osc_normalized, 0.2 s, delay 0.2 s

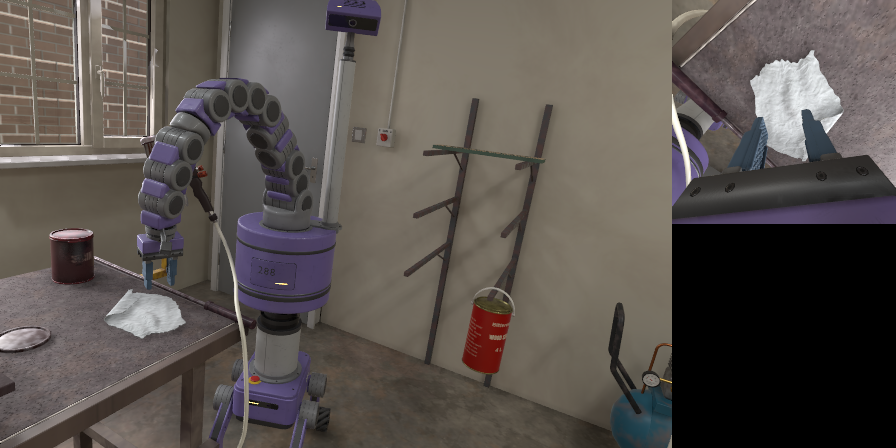R 474 -209 898, -10 -7 -99, 72 -69 -2, 45. Base. Camera 1438 318 1351, -96 -10 -24, -13 98 11

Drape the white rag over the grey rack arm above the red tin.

[0.008, 0.003, -0.005, 0.013, -0.001, -0.001, 0.05, 0.000, 0.000, 0.000]
